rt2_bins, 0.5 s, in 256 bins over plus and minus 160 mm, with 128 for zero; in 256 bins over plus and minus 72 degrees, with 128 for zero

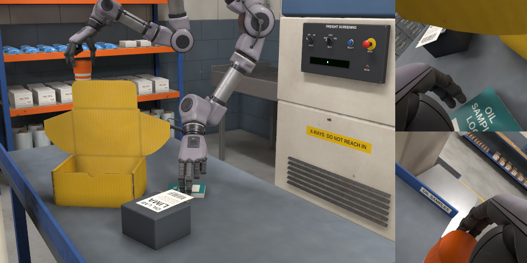R 360 -240 310, 0 0 -100, 90 44 0, 59, tips 14 10 124, 24 83 125, 5 85 125, -12 43 55, -28 40 51. L 35 362 28, 0 0 -100, -21 -98 0, 73, tips 15 -1 125, 24 -87 125, 5 -91 125, -11 -40 66, -27 -38 59. Base. Camera 176 1580 505, -14 -96 -26, -99 14 -1

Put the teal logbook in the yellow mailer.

0 128 128 128 128 128 128 139 128 128 128 128 128 128 128 128 128 128 128 128 128 128 128 128 128 137 128 128 128 95 128 123 128 127 133 128 128 134 128 128 128 128 128 128 129 128 128 128
